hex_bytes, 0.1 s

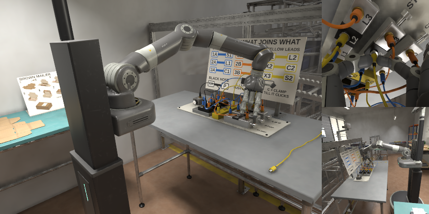R 428 441 1165, -19 98 3, -30 -3 -95, 6, tips 0 -17 159, 30 106 171, 0 12 161, -30 95 176. Base. Camera 521, -3 32 95, 100 8 0

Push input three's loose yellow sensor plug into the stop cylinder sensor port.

8057FF81C800800800FFF800800800800800800800800800800800800800800800
